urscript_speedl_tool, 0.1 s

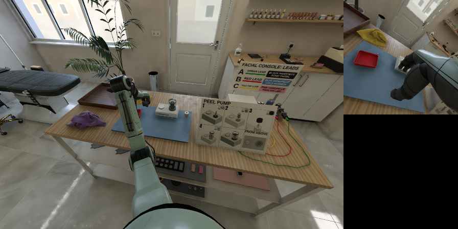R -193 492 613, 0 100 -1, 39 1 92, 75, tips 20 9 149, 31 103 150, 8 104 150, -13 48 80. Camera 691, 0 66 75, 100 0 0

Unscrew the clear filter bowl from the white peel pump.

speedl(in_tool([-0.098, 0.215, 0.018, -0.04, 0.05, 0.70]), a=5)
rq_move(87)
set_thumb([0.000, 0.000, 0.000])
set_index([0.000, 0.000, 0.000])
set_middle([0.000, 0.000, 0.000])
set_ring([0.000, 0.000, 0.000])
